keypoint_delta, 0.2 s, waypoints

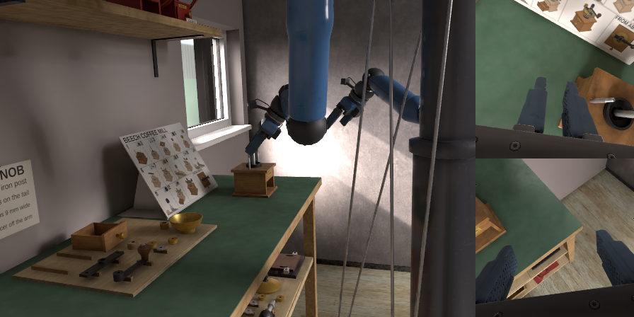R 360 178 1593, -47 71 53, 74 0 67, 94. L 30 230 1405, -61 78 13, 6 -12 99, 22. Base. Camera 1219, -1 18 98, 100 6 0

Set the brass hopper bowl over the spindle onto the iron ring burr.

R500500500 L481504472492502482506504482 B500500500
